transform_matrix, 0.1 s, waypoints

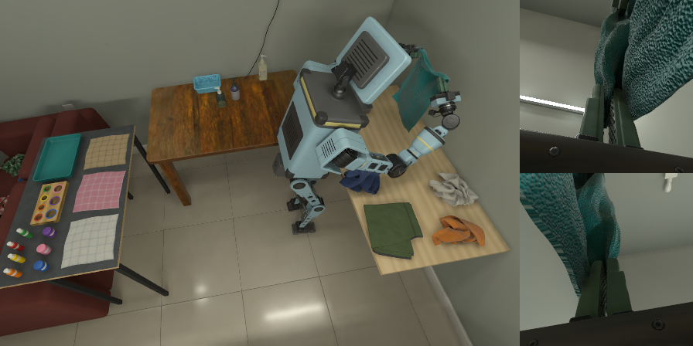R 551 7 1352, -2 88 47, -100 1 -4, 4. L 550 203 1350, -1 -88 47, 100 0 2, 7. Base. Camera -406 -939 2207, 5 55 -83, 99 -14 -4
right matrix: 0.041 -0.999 -0.016 0.551 0.472 0.006 0.881 0.007 -0.881 -0.043 0.472 1.352; gripper: 0.004
left matrix: 0.017 1.000 -0.010 0.550 -0.468 -0.001 -0.884 0.203 -0.883 0.020 0.468 1.350; gripper: 0.007
base: 0.000 0.000 0.000

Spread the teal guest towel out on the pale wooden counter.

right matrix: 0.018 -1.000 -0.003 0.554 0.473 0.006 0.881 0.007 -0.881 -0.018 0.473 1.362; gripper: 0.000
left matrix: 0.003 1.000 -0.004 0.553 -0.463 -0.002 -0.886 0.203 -0.886 0.004 0.463 1.360
